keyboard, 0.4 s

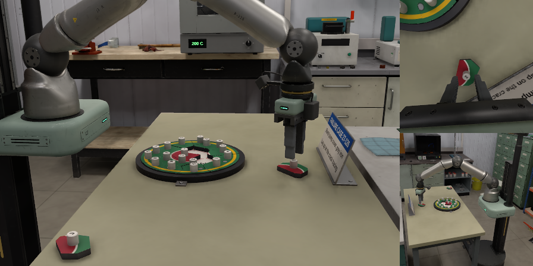R 202 303 888, 1 100 0, 61 0 79, 32. Base. Camera 354, -1 28 96, 100 2 0

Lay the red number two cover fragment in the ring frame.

> d1 f20 x7
